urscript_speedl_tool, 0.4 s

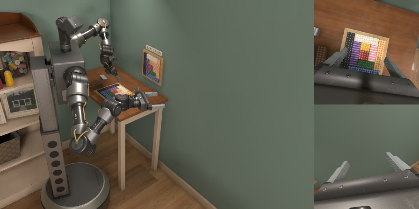R 63 801 1279, 94 7 33, 33 3 -94, 110. L -275 1064 2014, 32 90 29, 66 0 -75, 110. Base. Camera 1224, 4 54 84, 100 -7 0

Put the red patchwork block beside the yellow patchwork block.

halt
